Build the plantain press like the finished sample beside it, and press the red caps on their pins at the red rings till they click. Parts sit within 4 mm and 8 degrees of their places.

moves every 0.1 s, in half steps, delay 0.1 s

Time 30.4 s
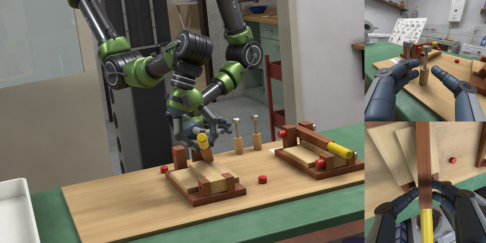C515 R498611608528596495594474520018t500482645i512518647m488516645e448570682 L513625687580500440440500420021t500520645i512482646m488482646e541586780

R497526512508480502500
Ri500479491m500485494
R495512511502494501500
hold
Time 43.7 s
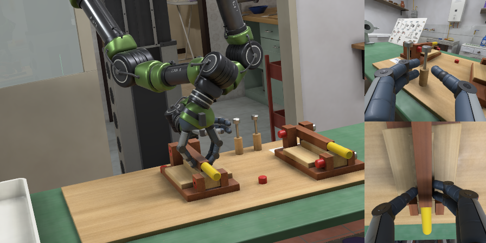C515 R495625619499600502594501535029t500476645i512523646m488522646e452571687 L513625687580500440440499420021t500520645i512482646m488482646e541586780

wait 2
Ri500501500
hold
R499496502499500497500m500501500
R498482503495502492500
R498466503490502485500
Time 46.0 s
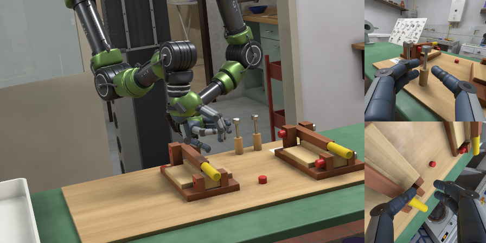C515 R505613621555579475576439475031t500475645i512524647m488524647e436582697 L513625687580500440440499420021t500520645i512482646m488482646e541586780

R519498507523540477500
R520498505525542478500
R522498506528542482500
R522500506529542483500
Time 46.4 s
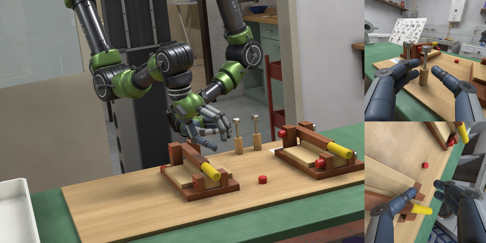C515 R508613622559575472559435452031t500475645i512524647m488524647e436582696 L513625687580500440440499420021t500520645i512482646m488482646e541586780

R525502506530540485500
R525504506530540485500
R525504506522542483500
R524504507515542479500
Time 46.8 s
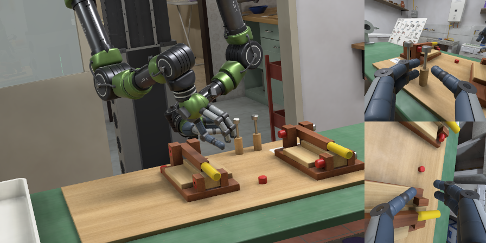C515 R512614622559575470541441431031t500475645i512524647m488524647e437581695 L513625687580500440440499420021t500520645i512482646m488482646e541586780

R523506509510544476500
R522508511507544474500
R523510509505546473500
R523510509503546472500
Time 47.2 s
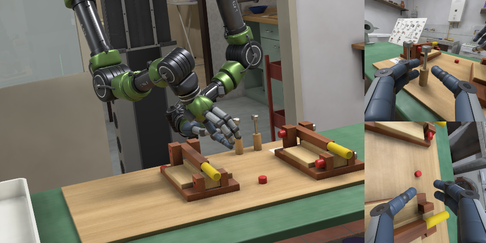C515 R516615623560570460516441420031t500475645i512524647m488524647e434584700 L513625687580500440440499420021t500520645i512482646m488482646e541586780

R524512507503546472500
R523514509503544472500
R524514507505544473500
R523516509505544473500
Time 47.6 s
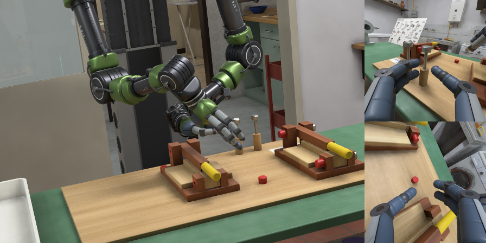C515 R520617624558562447487443419031t500475645i512524647m488524647e431586706 L513625687580500440440499420021t500520645i512482646m488482646e541586780

R524518510505546473500
R524520510503546472500
R525522508503546472500
R524524507503546472500
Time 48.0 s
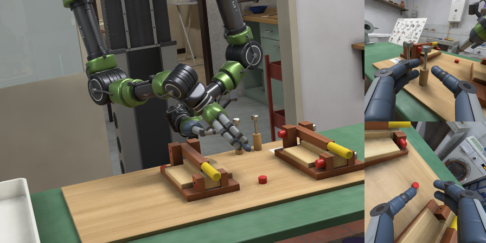C515 R524620625552556435459449424031t500475645i512524647m488524647e429588711 L513625687580500440440499420021t500520645i512482646m488482646e540586780

R524524507505544473500
R524528507505544473500
R524530503504544474500
R523534500502544473500
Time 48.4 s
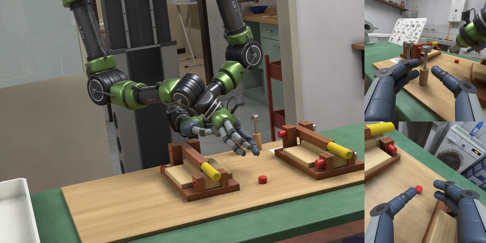C515 R527624625542551425435459436031t500475645i512524647m488524647e428588714 L513625687580500440440499420021t500520645i512482646m488482646e540586780

R518536497503538476500
R513534494503530480500
R506524494
R502512497500510493500
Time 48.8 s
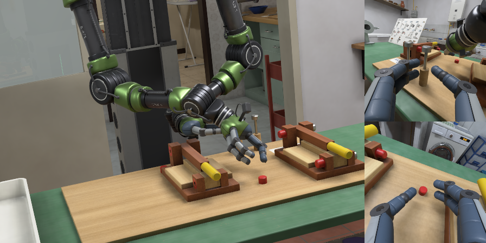C515 R530629624532548418419468450031t500475645i512524647m488524647e431588714 L513625687580500440440499420021t500520645i512482646m488482646e540586780

R500504500499504497500
hold
hold
hold
